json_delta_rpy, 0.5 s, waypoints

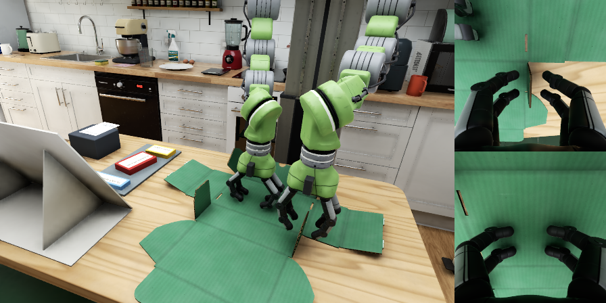R 545 -26 861, 1 0 -100, 2 100 0, 47, tips 18 -31 131, 18 32 131, -18 31 130, -18 -31 131. L 646 122 919, -2 0 -100, 5 100 0, 37, tips 19 27 146, 18 -26 146, -18 -27 146, -18 27 147. Base. Camera 1143 163 1309, -82 -37 -44, -43 90 3

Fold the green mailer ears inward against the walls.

{"right": {"position": {"x": -4.2, "y": -2.2, "z": -11.6}, "rotation": {"roll": -0.2, "pitch": 0.2, "yaw": 0.2}, "grip": 0.36, "thumb": {"thumb_x": 0.0, "thumb_y": 0.1, "thumb_z": 1.0}, "index": {"index_x": 0.0, "index_y": -2.0, "index_z": 2.0}, "middle": {"middle_x": 0.0, "middle_y": 0.2, "middle_z": -0.4}, "ring": {"ring_x": 0.0, "ring_y": 1.3, "ring_z": 1.0}}, "left": {"position": {"x": 5.9, "y": -0.4, "z": 0.1}, "rotation": {"roll": -0.1, "pitch": -0.7, "yaw": 0.1}, "grip": 0.30, "thumb": {"thumb_x": 0.0, "thumb_y": -0.1, "thumb_z": -0.1}, "index": {"index_x": 0.0, "index_y": 0.9, "index_z": -0.4}, "middle": {"middle_x": 0.0, "middle_y": 0.2, "middle_z": -0.1}, "ring": {"ring_x": 0.0, "ring_y": -0.3, "ring_z": -0.1}}, "base": {"forward": 0.1, "left": -0.1, "turn_left": 0.0}}
